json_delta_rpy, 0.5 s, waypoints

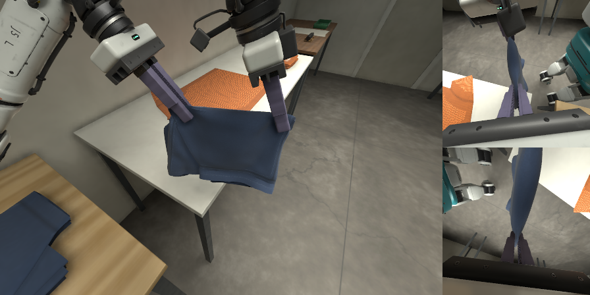R 446 -87 1105, -3 -41 -91, 100 -6 0, 9. L 459 112 1107, -3 -57 -82, -100 6 0, 10. Base. Head 6 45. Camera 152 8 1316, 71 7 -70, 10 -100 0

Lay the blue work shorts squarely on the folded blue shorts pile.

{"right": {"position": {"x": 0.0, "y": -0.5, "z": 0.5}, "rotation": {"roll": -0.1, "pitch": -0.6, "yaw": -0.4}, "grip": 0.03}, "left": {"position": {"x": 0.2, "y": 0.8, "z": 0.7}, "rotation": {"roll": 0.1, "pitch": -0.3, "yaw": -0.2}, "grip": 0.05}, "base": {"forward": 0.0, "left": 0.0, "turn_left": 17.0}}
